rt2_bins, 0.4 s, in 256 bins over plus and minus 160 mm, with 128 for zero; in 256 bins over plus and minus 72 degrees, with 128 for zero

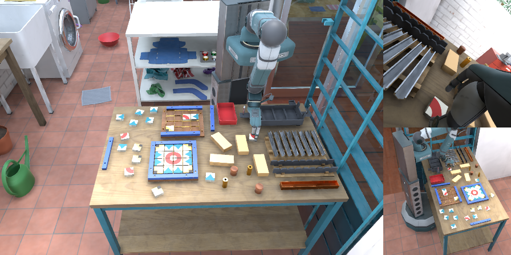R 360 -84 44, 3 7 -100, 90 -43 0, 38, tips 15 10 124, 15 84 126, 6 43 74. Base. Camera 1234 -684 1067, -69 21 -70, 29 96 0

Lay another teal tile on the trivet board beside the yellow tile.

0 127 127 126 128 128 127 154 128 128 128 128 128 128 128 128 128 128 128 128
